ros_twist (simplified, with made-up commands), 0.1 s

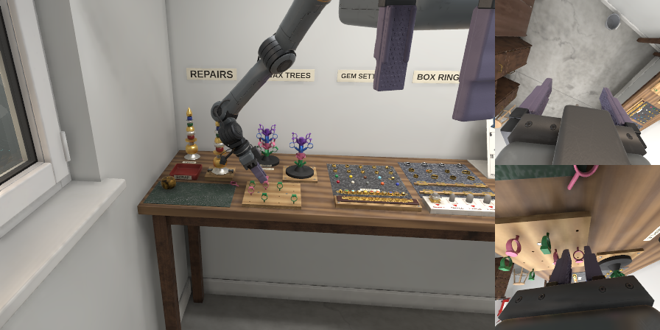R 143 -508 31, -53 12 -84, -22 -98 0, 26. L 292 448 562, 0 0 -100, 0 -100 0, 94. Base. Camera 514 715 628, -23 -89 -39, -97 25 -1

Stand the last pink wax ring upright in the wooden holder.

right_twist: {linear: {x: 0.041, y: -0.035, z: 0.158}, angular: {x: 0.00, y: 0.00, z: 0.00}}
right_gripper: {position: 0.026}
left_twist: {linear: {x: 0.000, y: 0.000, z: 0.000}, angular: {x: 0.00, y: 0.00, z: 0.00}}
left_gripper: {position: 0.094}
cmd_vel: {linear: {x: 0.000, y: 0.000}, angular: {z: 0.00}}
